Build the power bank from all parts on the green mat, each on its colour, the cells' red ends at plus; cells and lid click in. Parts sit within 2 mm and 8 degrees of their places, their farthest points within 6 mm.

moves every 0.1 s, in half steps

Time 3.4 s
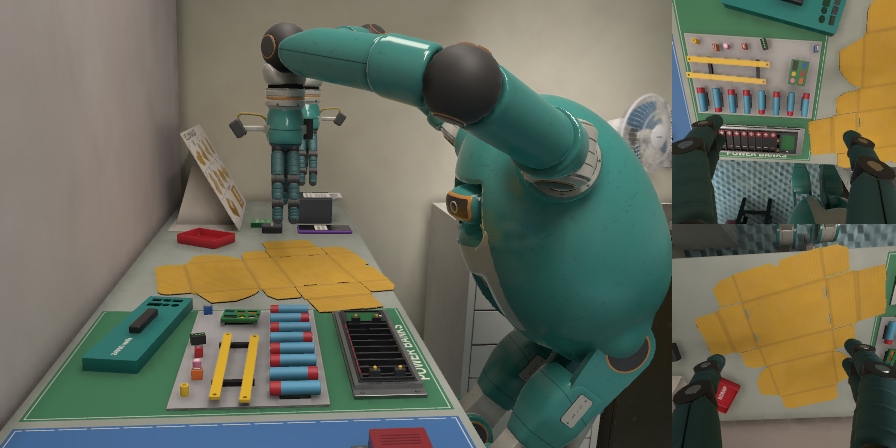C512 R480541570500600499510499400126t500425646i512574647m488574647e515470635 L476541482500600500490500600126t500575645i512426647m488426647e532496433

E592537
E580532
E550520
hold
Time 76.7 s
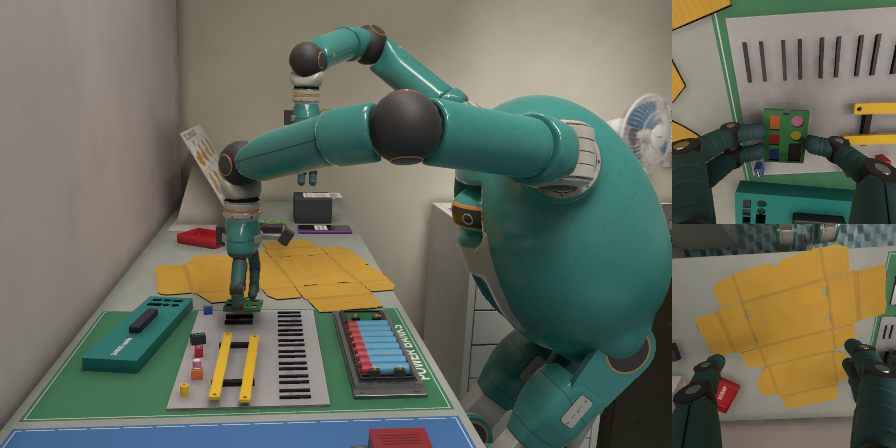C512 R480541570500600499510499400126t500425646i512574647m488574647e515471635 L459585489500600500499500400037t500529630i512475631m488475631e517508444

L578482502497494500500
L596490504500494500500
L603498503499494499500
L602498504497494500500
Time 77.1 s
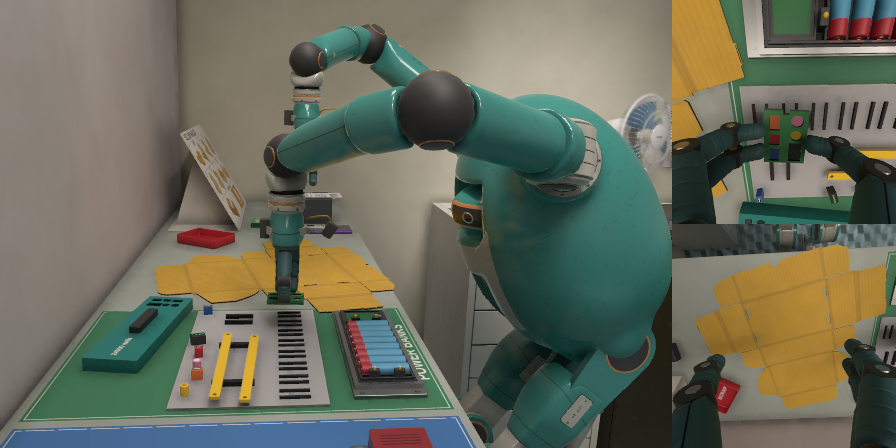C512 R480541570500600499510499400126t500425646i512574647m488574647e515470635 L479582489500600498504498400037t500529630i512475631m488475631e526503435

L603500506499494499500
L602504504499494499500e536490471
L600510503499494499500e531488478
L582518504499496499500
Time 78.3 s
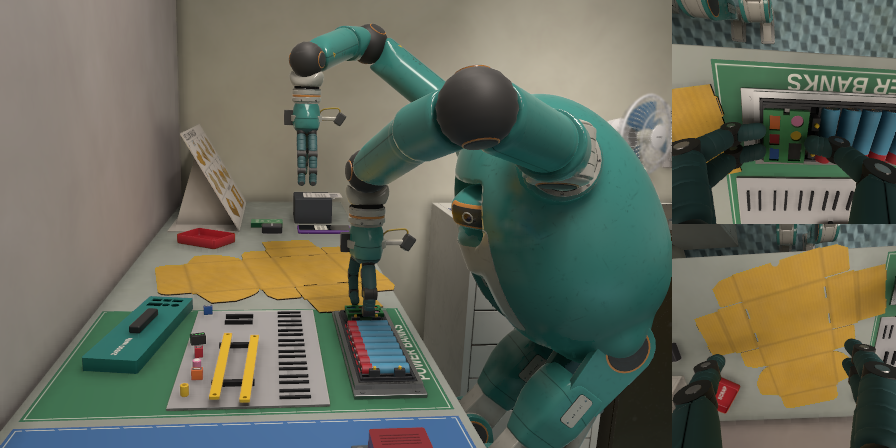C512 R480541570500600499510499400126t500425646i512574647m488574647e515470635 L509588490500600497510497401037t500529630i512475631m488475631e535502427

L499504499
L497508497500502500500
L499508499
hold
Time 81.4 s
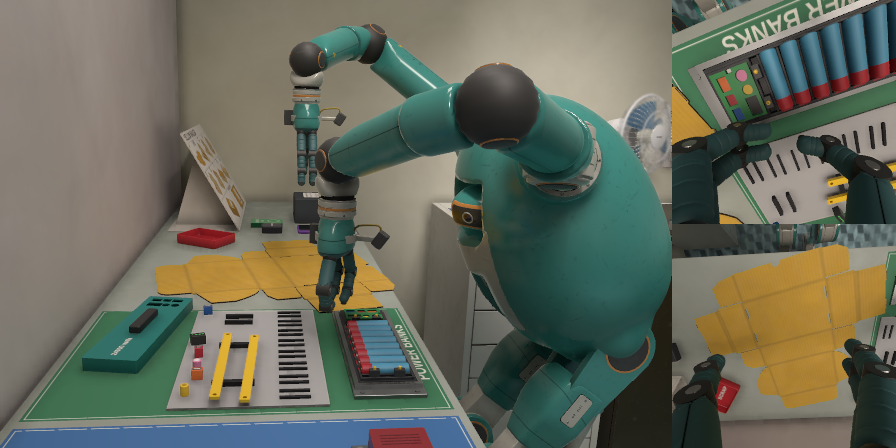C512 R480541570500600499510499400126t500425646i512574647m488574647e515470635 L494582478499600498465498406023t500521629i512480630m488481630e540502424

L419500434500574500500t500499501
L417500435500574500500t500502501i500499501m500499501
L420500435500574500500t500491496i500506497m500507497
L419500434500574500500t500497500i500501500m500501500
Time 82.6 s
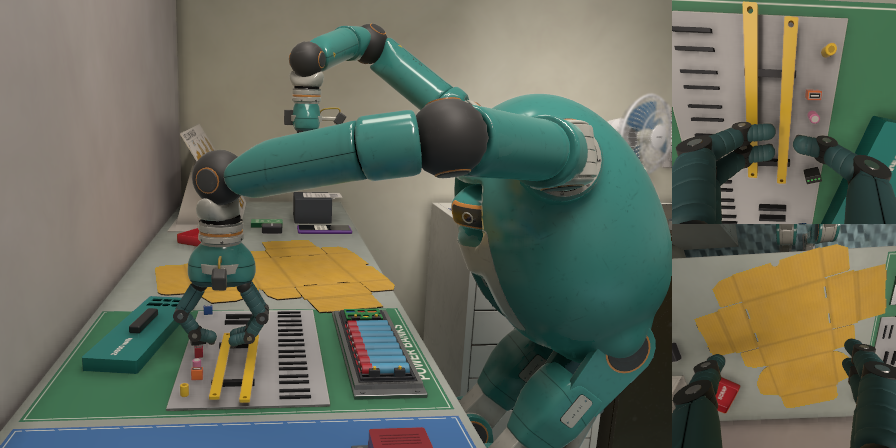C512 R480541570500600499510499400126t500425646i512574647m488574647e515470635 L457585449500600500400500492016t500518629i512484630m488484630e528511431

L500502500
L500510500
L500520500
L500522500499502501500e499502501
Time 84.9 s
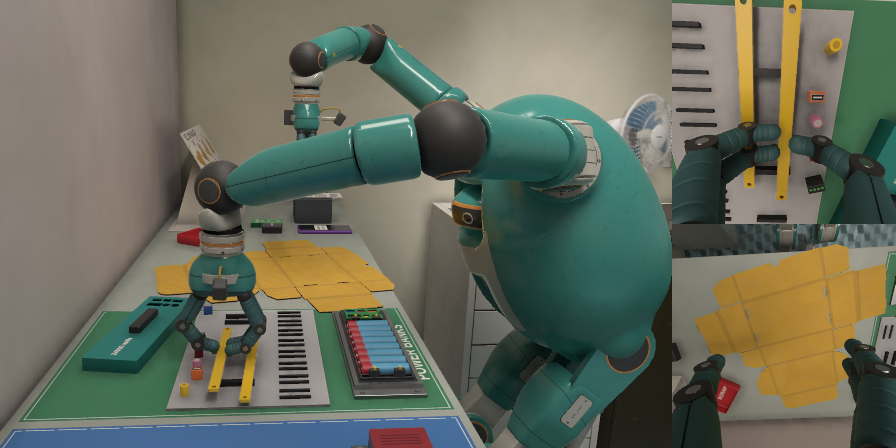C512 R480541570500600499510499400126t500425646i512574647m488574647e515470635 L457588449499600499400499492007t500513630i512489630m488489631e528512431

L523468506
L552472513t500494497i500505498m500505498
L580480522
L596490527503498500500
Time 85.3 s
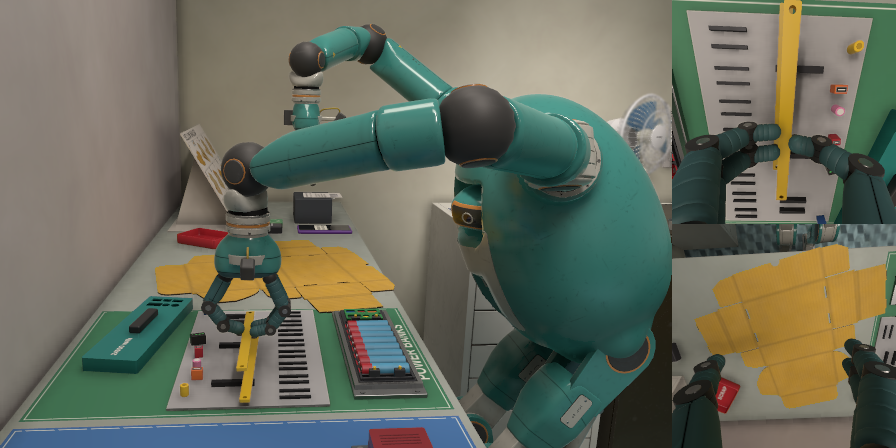C512 R480541570500600499510499400126t500425646i512574647m488574647e515470635 L468582452499600499400499492007t500513630i512489631m488489631e537507425

L599498527
L600502528e563478470
L599502527e557484475
L599502530e558488477
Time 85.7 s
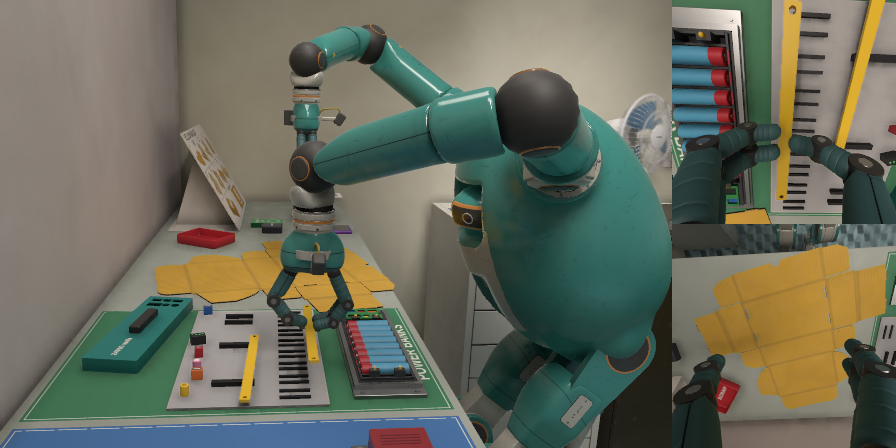C512 R480541570500600499510499400126t500425646i512574647m488574647e515470635 L490582458498600500400498491007t500513630i512489631m488489631e551503417

L596506527
L573512521
L547514513
L523512506500498497500
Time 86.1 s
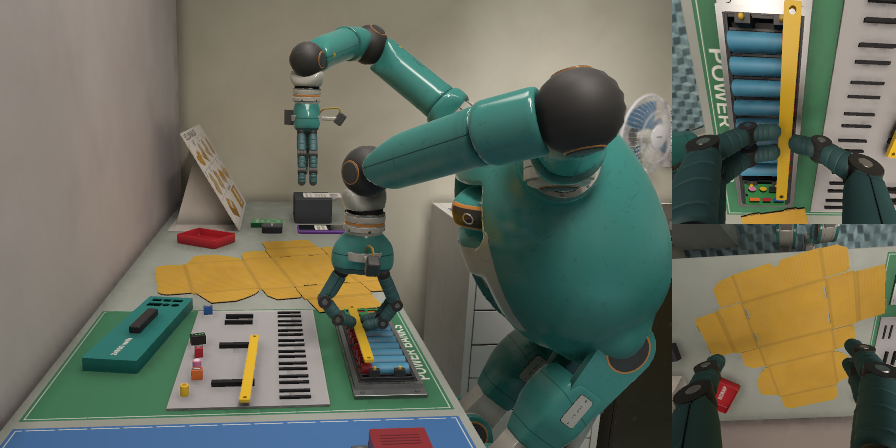C512 R480541570500600499510499400126t500425646i512574647m488574647e515471635 L506584462498600500400498491007t500513630i512489631m488489631e560502414

hold
hold
hold
L499504499
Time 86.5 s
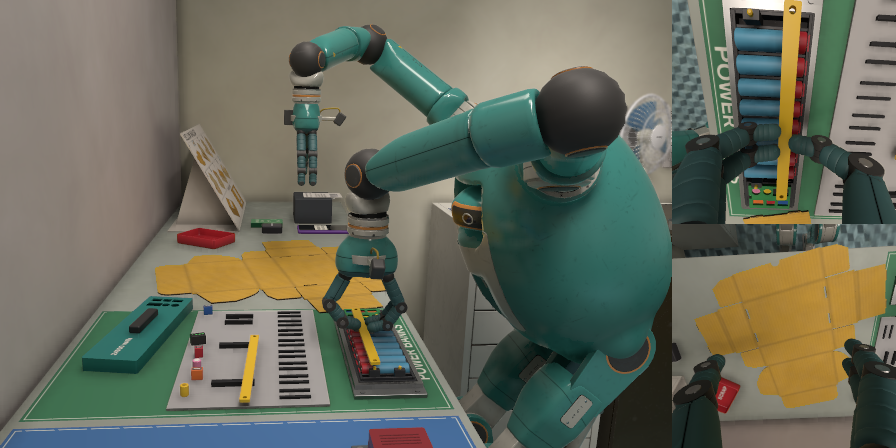C512 R480541570500600499510499400126t500425646i512574647m488574647e515471635 L507585462500600500400500491007t500513630i512489631m488489631e560502414

L500508497
L500510497
L500508500
L500506500
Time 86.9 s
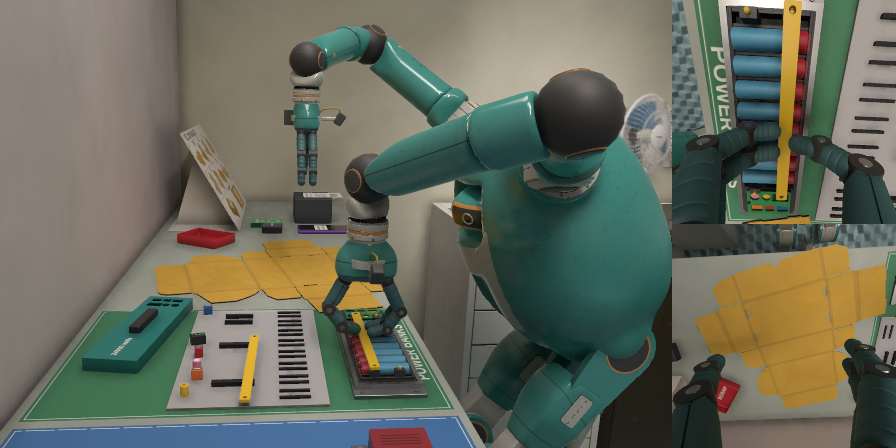C512 R480541570500600499510499400126t500425646i512574647m488574647e515471635 L507587462500600500400500491007t500513630i512489631m488489631e559503414

hold
hold
Lt500495497i500504498m500504498
L500502500t500498499i500501499m500501499
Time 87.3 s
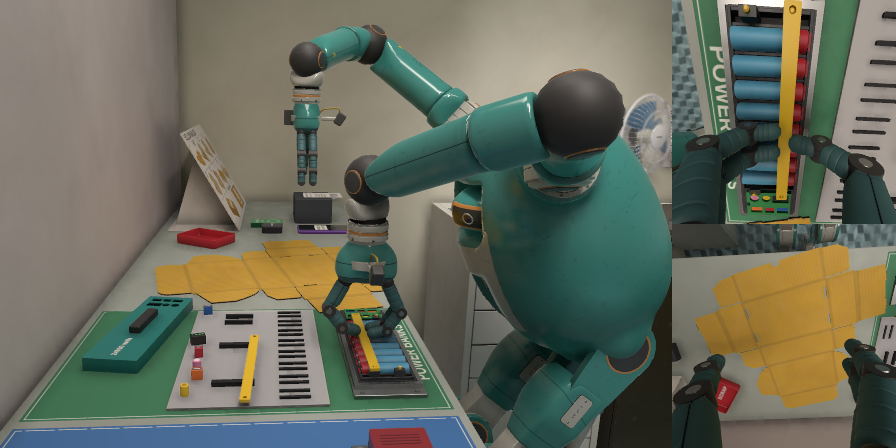C512 R480541570500600499510499400126t500425646i512574647m488574647e515471635 L507587462500600500400500491007t500513630i512489631m488489631e559503414

Lt500501500i500499500m500499500
Lt500503500i500498500m500498500
Lt500504500i500496500m500496500
Lt500505500i500495500m500495500
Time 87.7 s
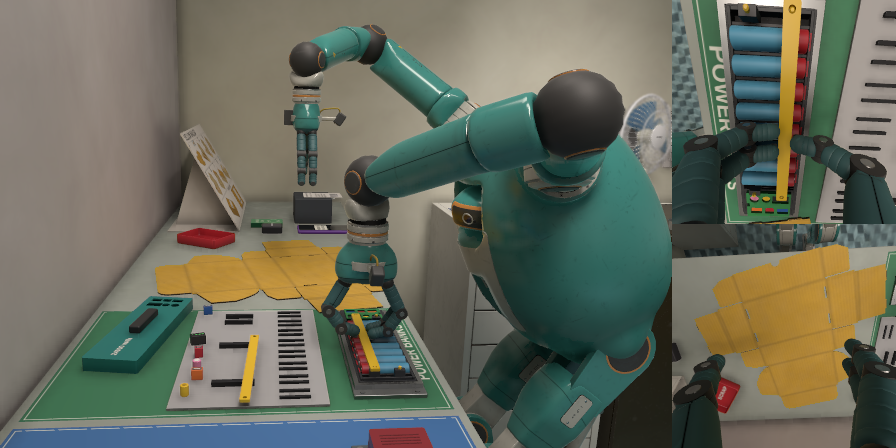C512 R480541570500600499510499400126t500425646i512574647m488574647e515471635 L507587462500600500400500491011t500515630i512487631m488487631e559503414

Lt500503500
Lt500501500
hold
hold
hold
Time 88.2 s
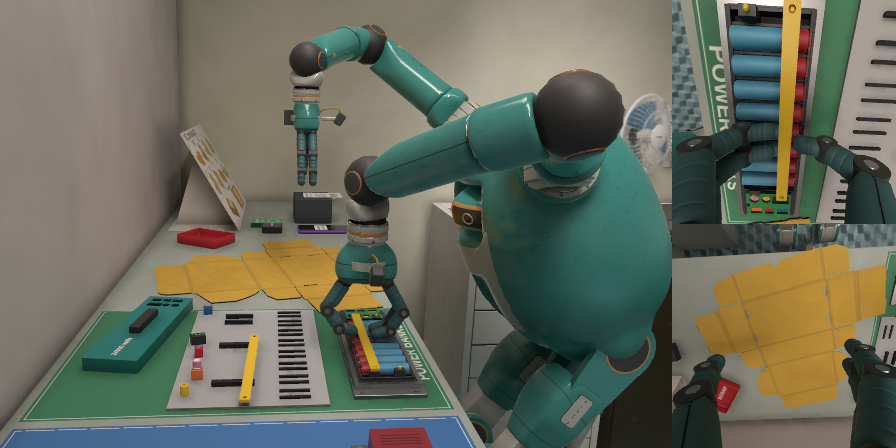C512 R480541570500600499510499400126t500425646i512574647m488574647e515471635 L507587462500600500400500491017t500518630i512484631m488484631e559503414

L500492500
L499484499
L486480491
L466480480
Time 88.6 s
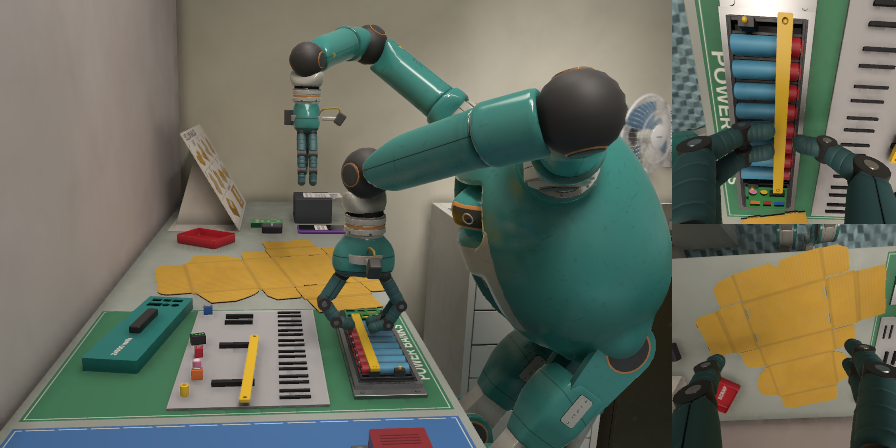C512 R480541570500600499510499400126t500425646i512574647m488574647e515471635 L505584460500600500400500490017t500518630i512483631m488484631e560503414

L438484465500502500500
L414492452
L405498445500502500500
L405500445500504500500
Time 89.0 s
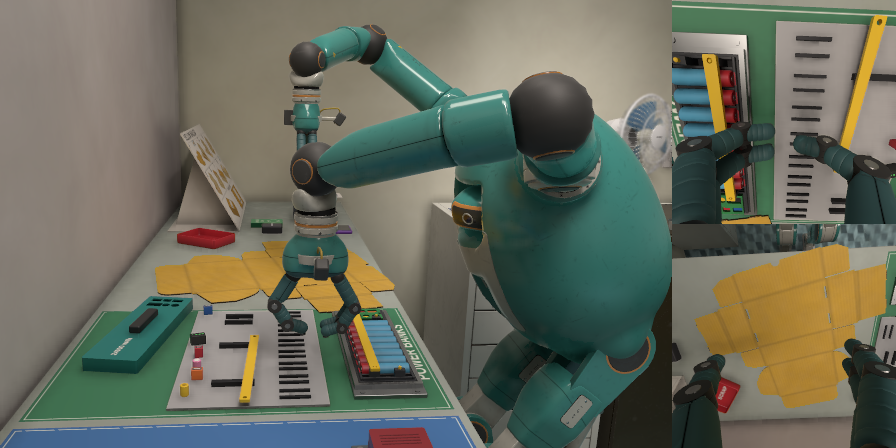C512 R480541570500600499510499400126t500425646i512574647m488574647e515471635 L486582450500600501400500492017t500518630i512483631m488484631e552504417

L406502444e446506525
L409504447
L430512460
L458520474499502501500
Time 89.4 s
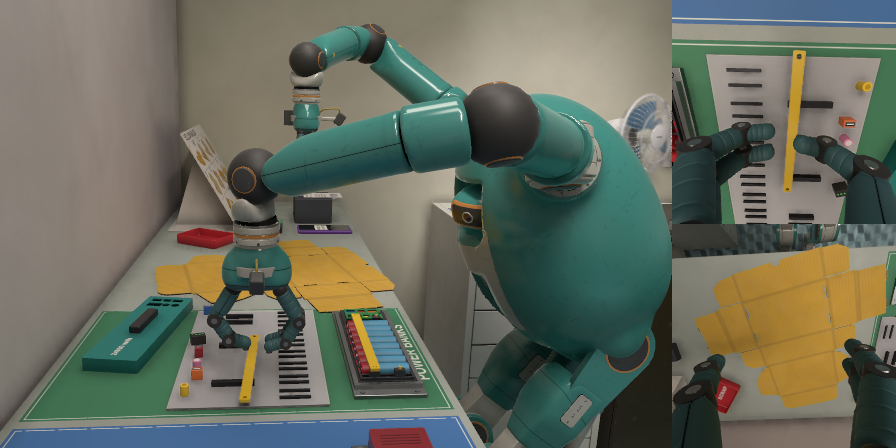C512 R480542570500600499510499400126t500425646i512574647m488574647e515470635 L469584440501600501400501493017t500518630i512483631m488484631e540507422

L479512487
L494504497
hold
hold
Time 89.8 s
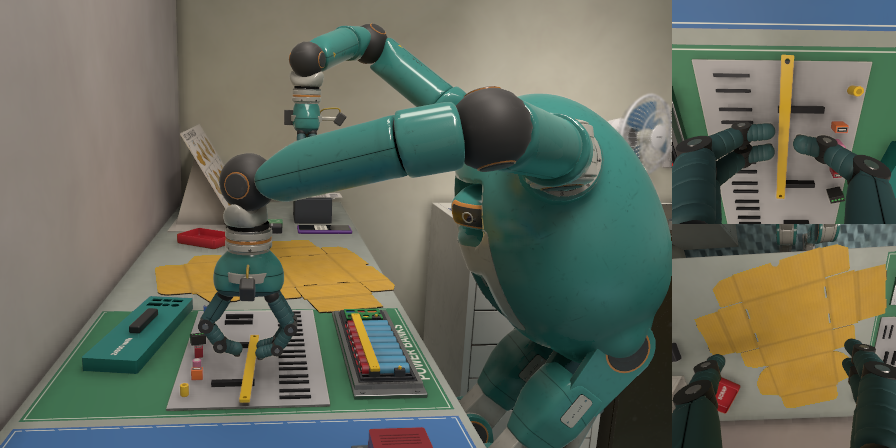C512 R480541570500600499510499400126t500425646i512574647m488574647e515470635 L467585439500600500400500494017t500518630i512483631m488484631e539508423

L501510499
L501520499
L501524501500498500500
L500522500
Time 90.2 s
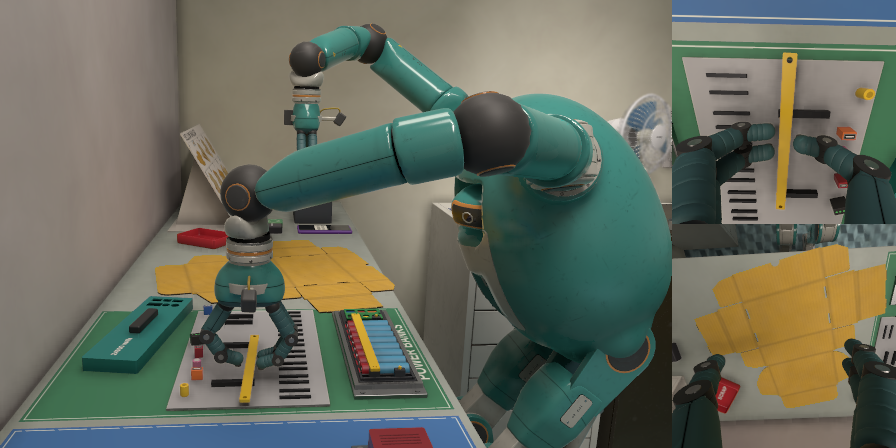C512 R480541570500600499510499400126t500425646i512574647m488574647e515470635 L468589439500600500400500493017t500518630i512483631m488484631e538509423

L500516500
L500510500
hold
L500502500
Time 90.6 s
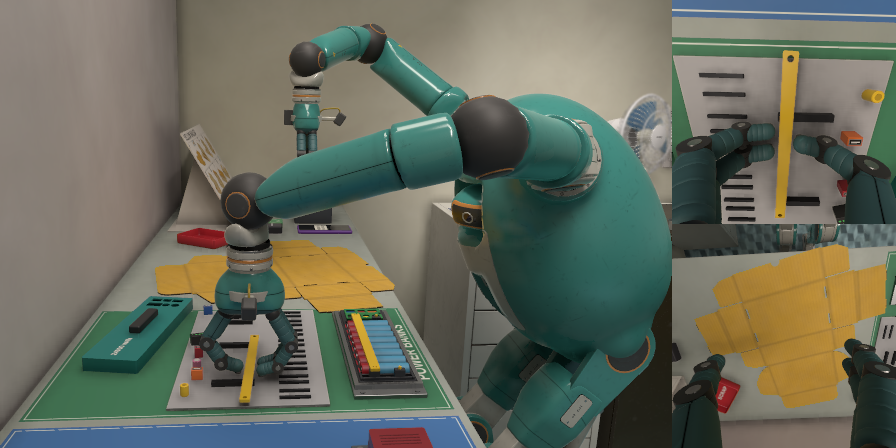C512 R480541570500600499510499400126t500425646i512574647m488574647e515470635 L468591439500600500400500493017t500518630i512483631m488484631e538510423

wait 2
Lt500495500i500504500m500504500
Lt500494500i500505500m500505500
Li500505500m500505500
Lt500496500i500505500m500505500
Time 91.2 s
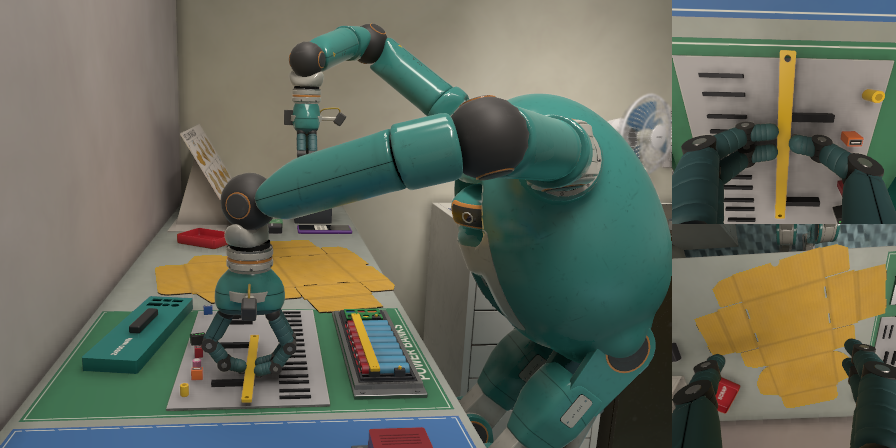C512 R480541570500600499510499400126t500425646i512574647m488574647e515470635 L468591439500600500400500493009t500513630i512487631m488487631e538511423

Lt500501499i500501499m500501499
Lt500499498i500502499m500502499
L500502500t500498497i500502498m500502498
L500498500t500497498i500503499m500503499
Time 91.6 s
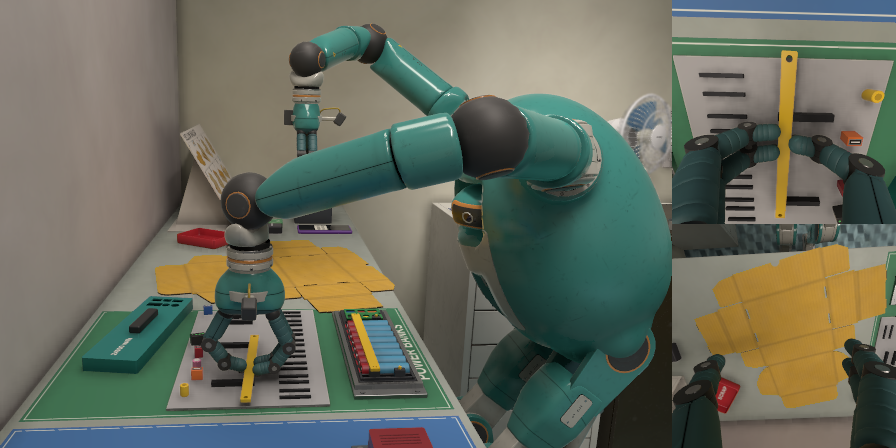C512 R480541570500600499510499400126t500425646i512574647m488574647e515470635 L468591439500600500400500493007t500513629i512489630m488489630e538510423

L500492500t500496498
L500484500
L501478501t500495497i500504498m500504498
L508472503t500494497
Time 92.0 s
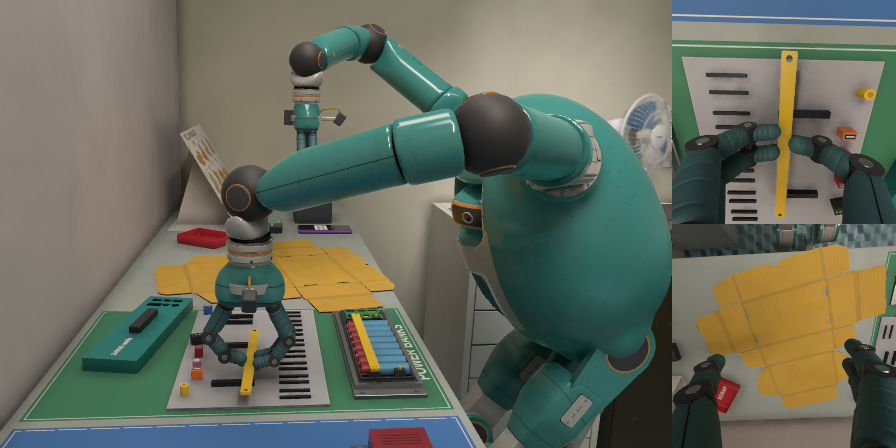C512 R480541570500600499510499400126t500425646i512574647m488574647e515470635 L468588439500600500400500493007t500513629i512489631m488489631e539509423

L521468507i500505497m500505497
L549472516
L580482525500498500500
L593490529
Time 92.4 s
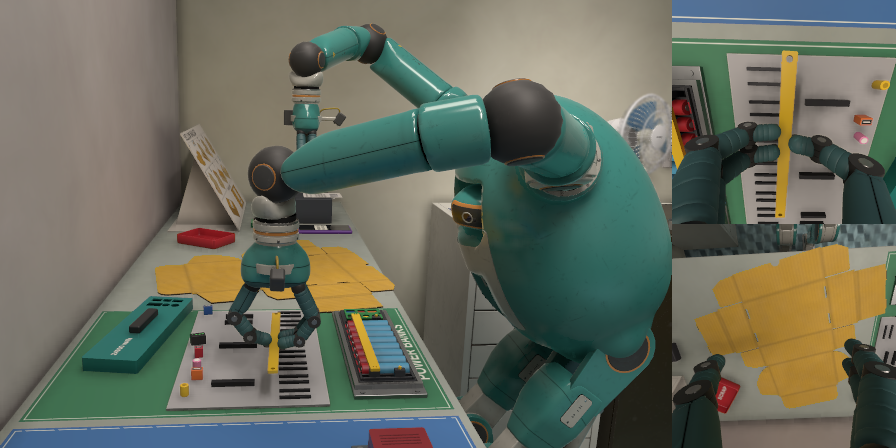C512 R480541570500600499510499400126t500425646i512574647m488574647e515470635 L478582443499600500400499493007t500513630i512489630m488489630e548505418

L597496531501498499500
L597500531501498499500
L596502532501498499500
L596502532501498499500
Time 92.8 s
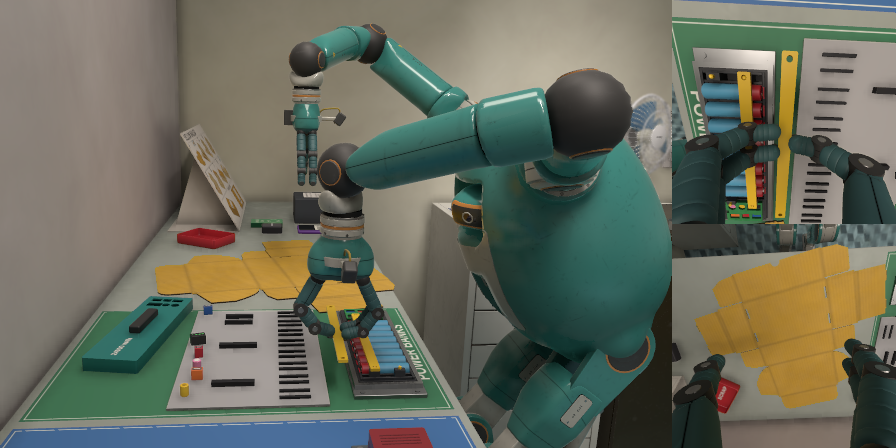C512 R480541570500600499510499400126t500425646i512574647m488574647e515470635 L500582449499600500400499491007t500513630i512489630m488489630e563503413

L594506531
L570512524
L544516516501498499500
L521512507
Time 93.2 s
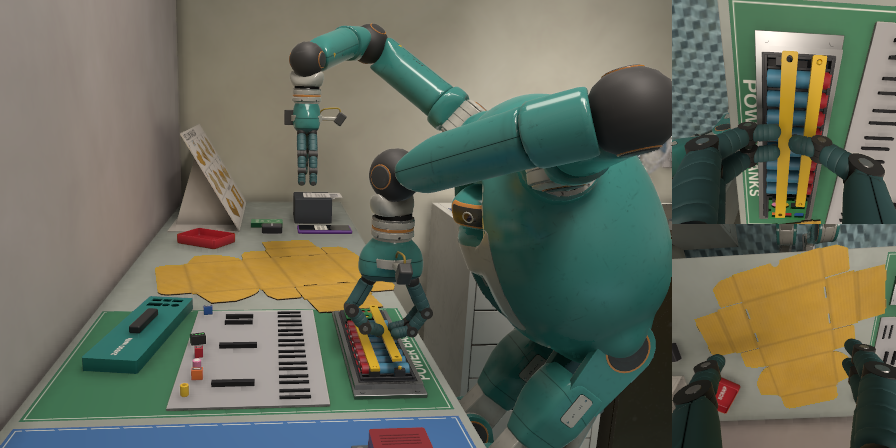C512 R480541570500600499510499400126t500425646i512574647m488574647e515470635 L516584455499600501401499490007t500513630i512489630m488489630e573502411

hold
hold
hold
L499506499499502499500
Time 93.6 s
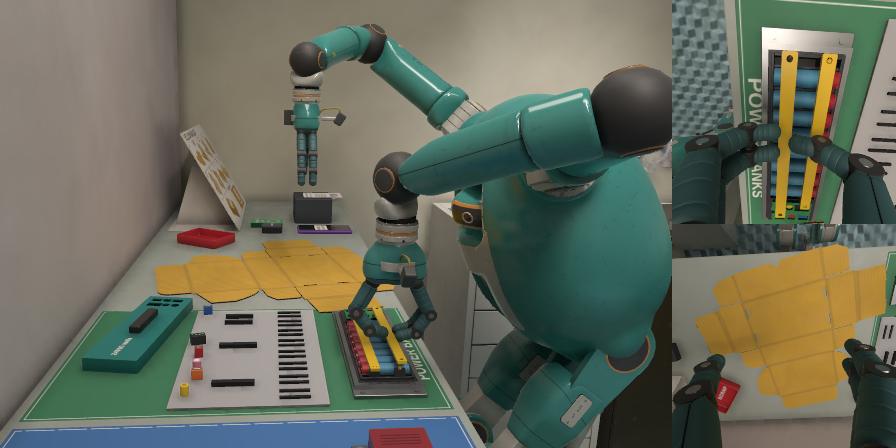C512 R480541570500600499510499400126t500425646i512574647m488574647e515470635 L516585455500600501401500490007t500513630i512489630m488489630e573502411

L497510497
L499510499
L500508500
hold
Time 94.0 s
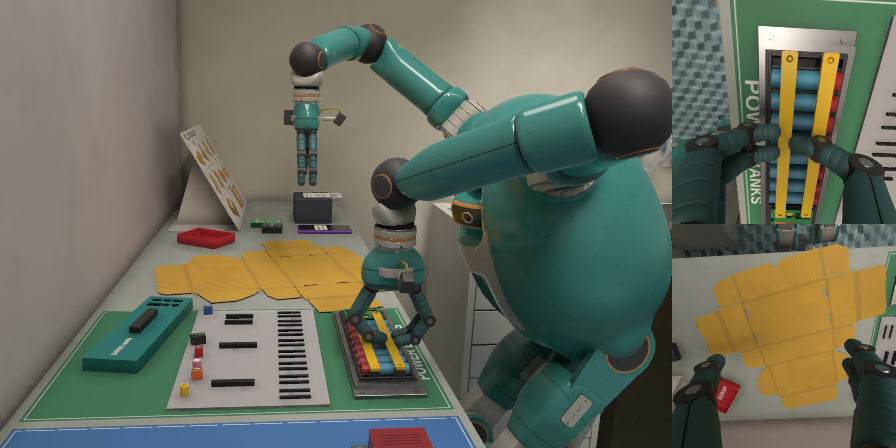C512 R480541570500600499510499400126t500425646i512574647m488574647e515470635 L516587454500600500400500490007t500513630i512489630m488489630e572502411

L500502500
L500502500
hold
hold
Lt500497498i500502499m500502499
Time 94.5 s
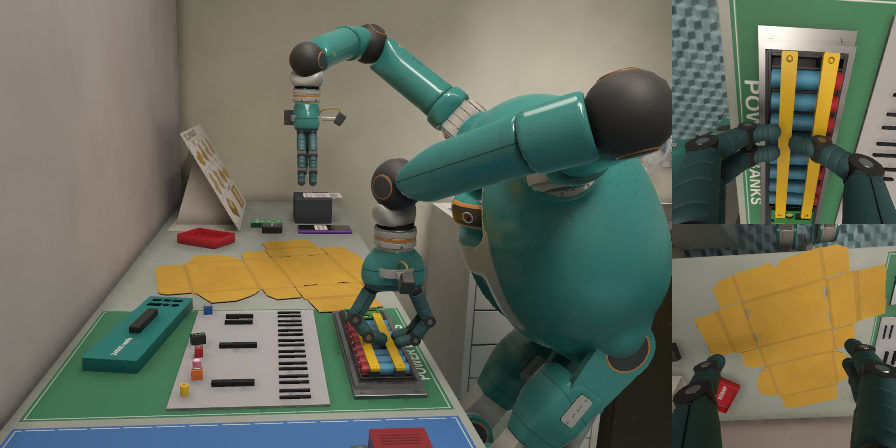C512 R480541570500600499510499400126t500425646i512574647m488574647e515470635 L516587454500600500400500490007t500513630i512489630m488489630e572502411

Lt500499500i500501500m500501500
L500502500t500502500i500498500m500498500
Lt500503500i500497500m500497500
Lt500504500i500496500m500496500
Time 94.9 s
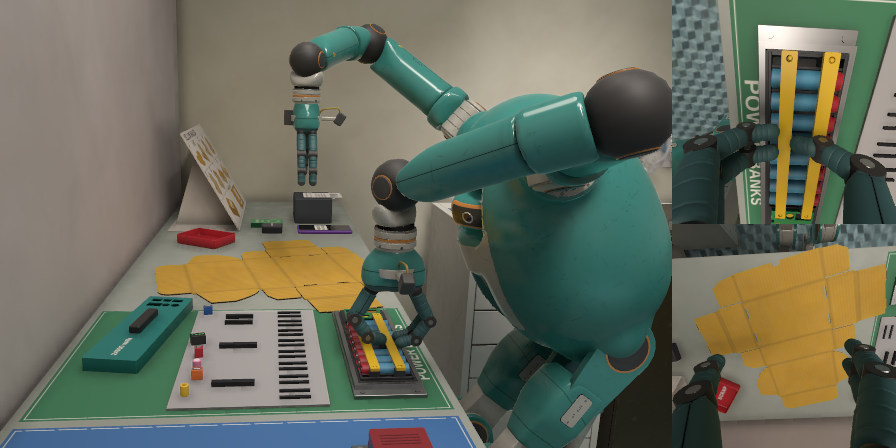C512 R480541570500600499510499400126t500425646i512574647m488574647e515470635 L516588454500600500400500490011t500515630i512487630m488487630e572502411

hold
hold
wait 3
L499496499
L499488499
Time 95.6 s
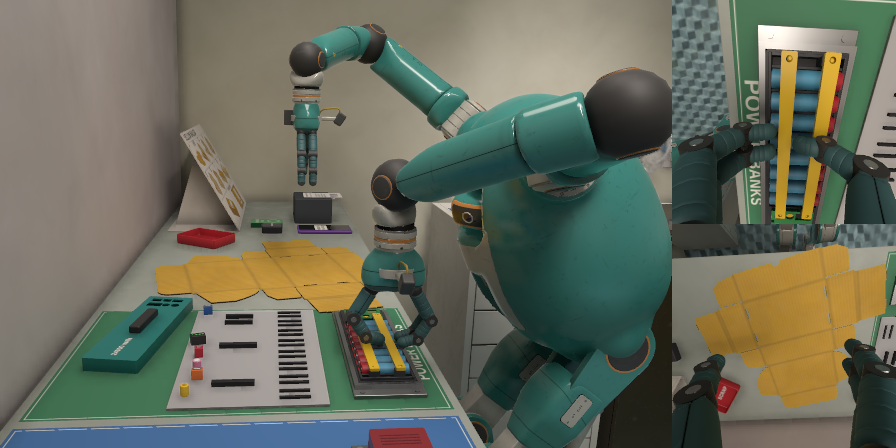C512 R480541570500600499510499400126t500425646i512574647m488574647e515470635 L516587454500600500400500490015t500517629i512485631m488485631e572502411

L500478500
L501466501
L494464500
L486468500
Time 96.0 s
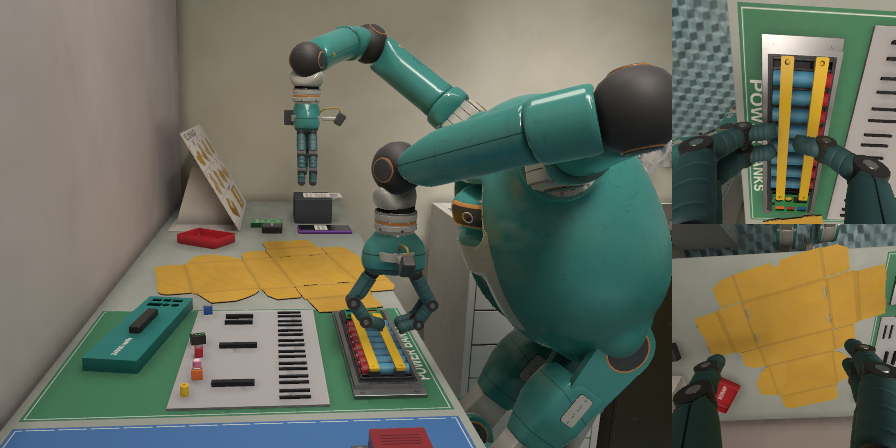C512 R480541570500600499510499400126t500425646i512574647m488574647e515470635 L516581454500600500400500490015t500517629i512485631m488485631e574501411

L484478498
hold
hold
hold
Lt500502502i500498502m500497502
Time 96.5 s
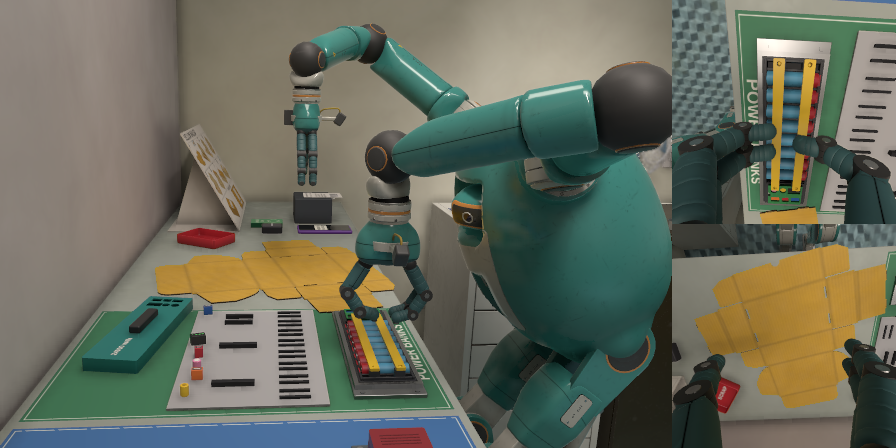C512 R480541570500600499510499400126t500425646i512574647m488574647e515470635 L514578454500600500400500490015t500517629i512485631m488485631e573501411

Lt500514512i500486511m500485511
Lt500534518i500464518m500464518
Lt500549514i500451514m500452514
Lt500542505i500456505m500456505
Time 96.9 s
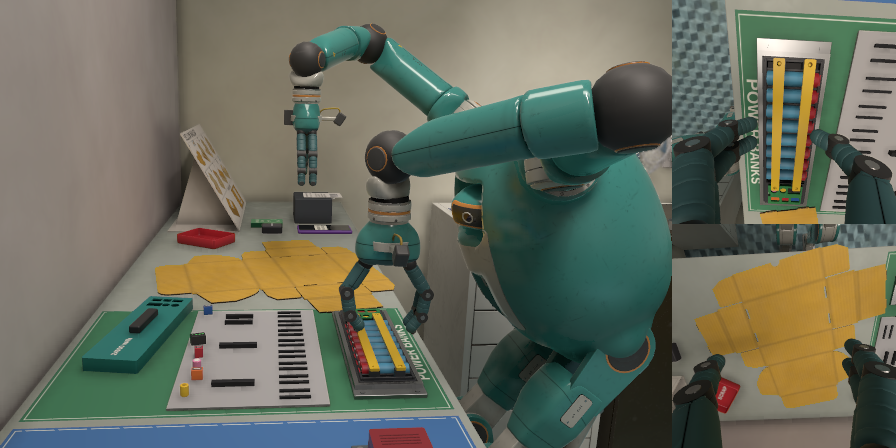C512 R480541570500600499510499400126t500425646i512574647m488574647e515470635 L514578454500600500400500490075t500546647i512454648m488454648e573501411

Lt500527499i500473499
Lt500513498i500487498m500487498
hold
Lt500502499
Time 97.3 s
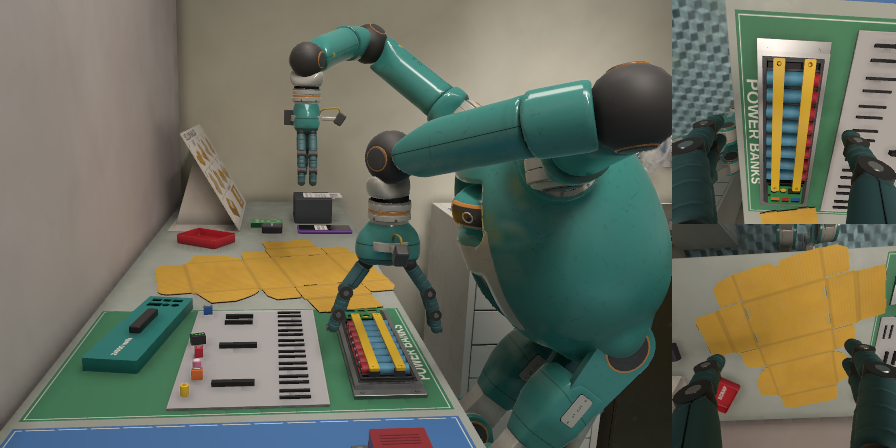C512 R480541570500600499510499400126t500425646i512574647m488574647e515470635 L514578454500600500400500490126t500574646i512426647m488426647e573501411

Lt500494500i500487494m500505500
Lt500483505i500477487m500518505
Lt500466507i500476485m500527506
Lt500466506i500480486m500527505
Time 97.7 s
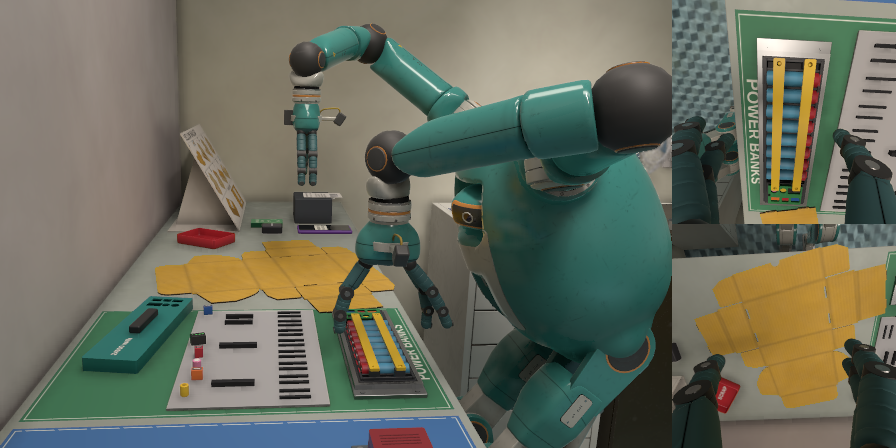C512 R480541570500600499510499400126t500425646i512574647m488574647e515470635 L514578454500600500400500490118t500559650i512408637m488440650e573501411

Lt500475502m500527502
Lt500485499m500526499
Lt500490499m500521498
Lt500491498m500516497
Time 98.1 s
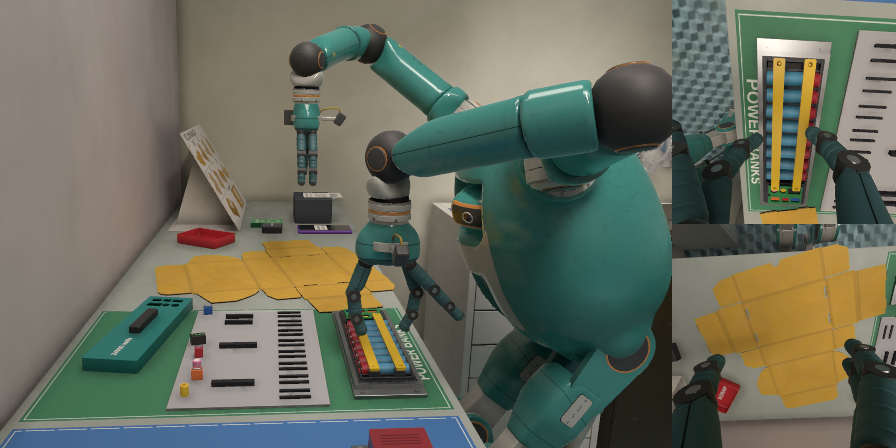C512 R480541570500600499510499400126t500425646i512574647m488574647e515470635 L514578454500600500400500490081t500532652i512396628m488471652e573501411

Lt500491497m500511496
Lt500492497m500508496
Lt500491495
hold
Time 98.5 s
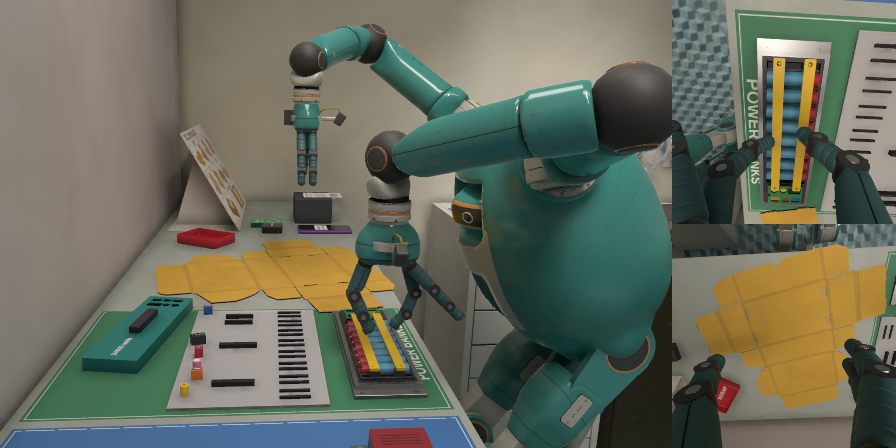C512 R480541570500600499510499400126t500425646i512574647m488574647e515470635 L514578454500600500400500490065t500522648i512396628m488483647e573501411

hold
L477500494500504500500
L453502487500508500500
L428502478501512499500e448500512
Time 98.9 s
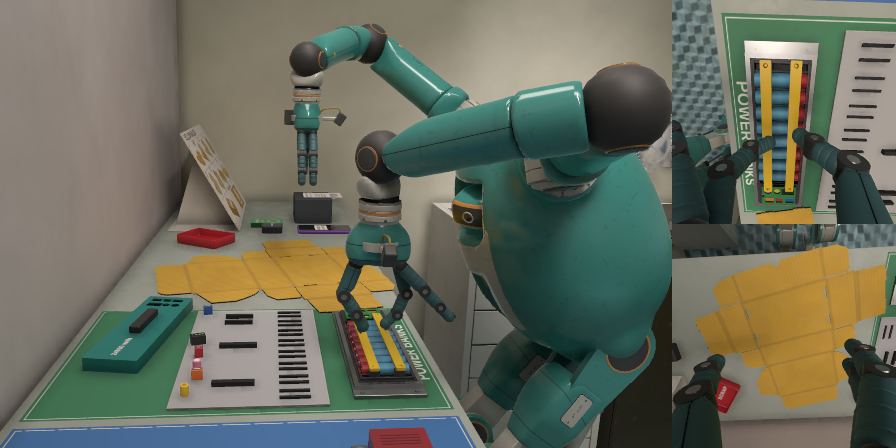C512 R480541570500600499510499400126t500425646i512574647m488574647e515470635 L509578453500600500400500493061t500518646i512396628m488483647e569502412

L408502472501516499500
L399500470500516500500
L401502470500516497500
L403502472500516497500
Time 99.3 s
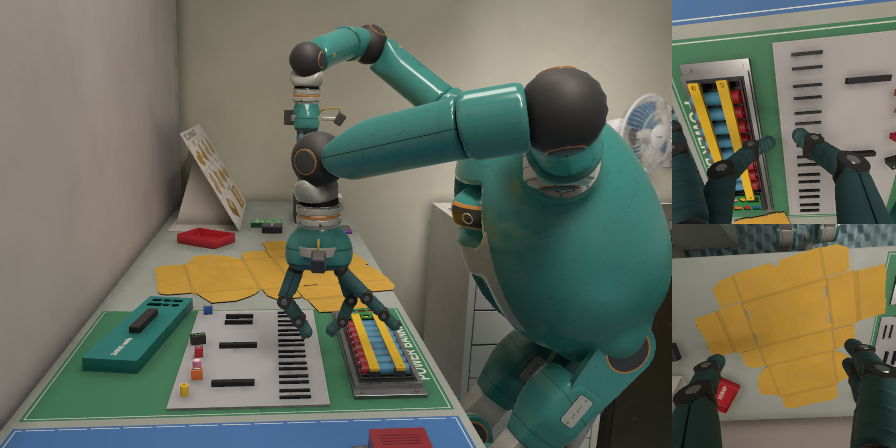C512 R480541570500600499510499400126t500425646i512574647m488574647e515471635 L488578447502600501400502506061t500518646i512396628m488483647e553503416

L401502470500516500500
L400504469500516500500
L401504470500516500500e422518549
L404506471499516499500
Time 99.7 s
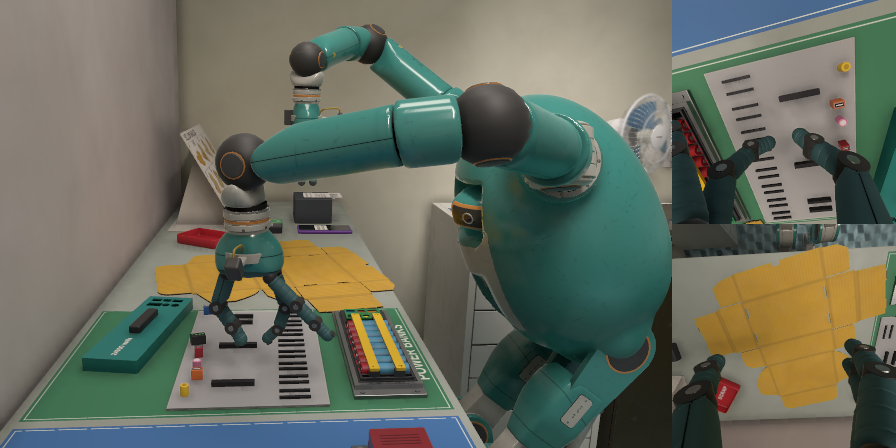C512 R480541570500600499510499400126t500425646i512574647m488574647e515470635 L466579441504600502402504518061t500518646i512396628m488483647e536507425

L410510471497514500500
L432520479497510500500
L456524487499508501500
L479516490
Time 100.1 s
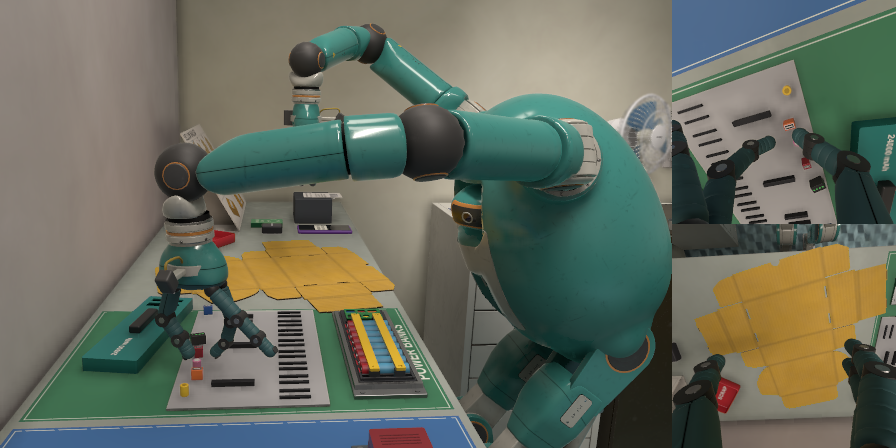C512 R480541570500600499510499400126t500425646i512574647m488574647e515470635 L451583436505600501404505527061t500518646i512396628m488483647e522514437

L493506496
hold
hold
hold
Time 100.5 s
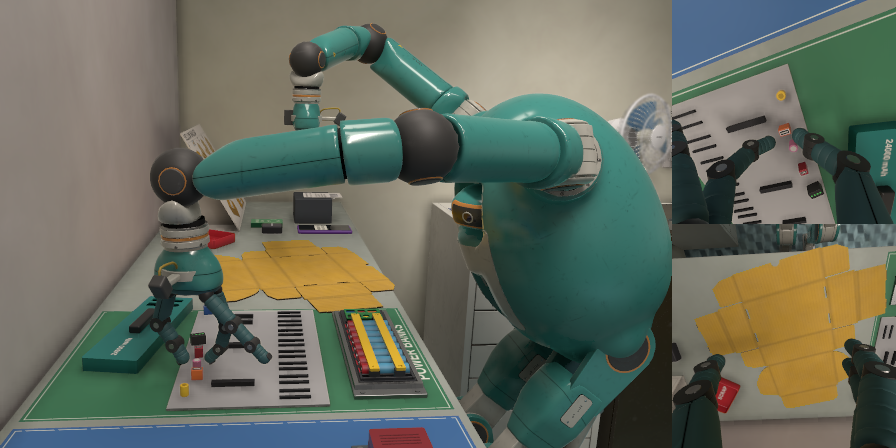C512 R480541570500600499510499400126t500425646i512574647m488574647e515470635 L450584436505600501404504527061t500518646i512396628m488483647e521515438

L499508499i500498498
L499514499
L500518500
L500516500
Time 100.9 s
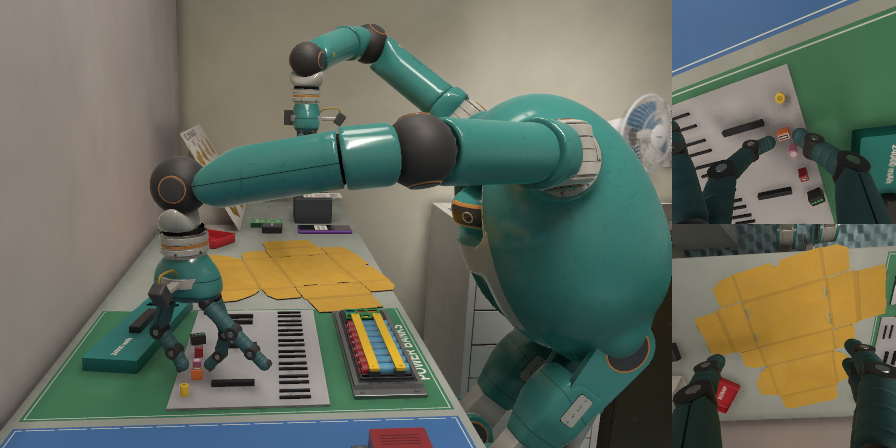C512 R480541570500600499510499400126t500425646i512574647m488574647e515470635 L450586436505600501404504527061t500518646i512395627m488483647e521516438

L500512500
L500506500
hold
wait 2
Lt500496500m500505500
